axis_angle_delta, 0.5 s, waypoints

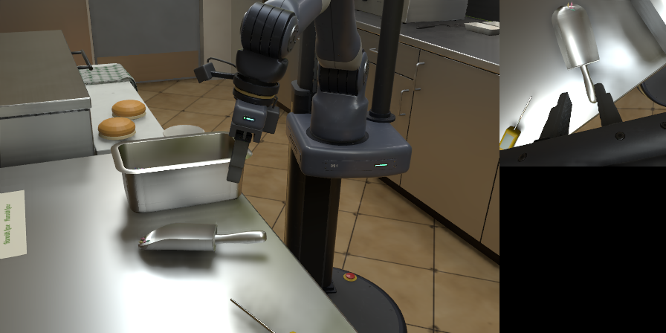R 578 -305 154, -1 -21 -98, -99 13 -2, 33. Camera 1352 -358 517, -90 9 -42, 9 100 2

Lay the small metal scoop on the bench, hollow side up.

done
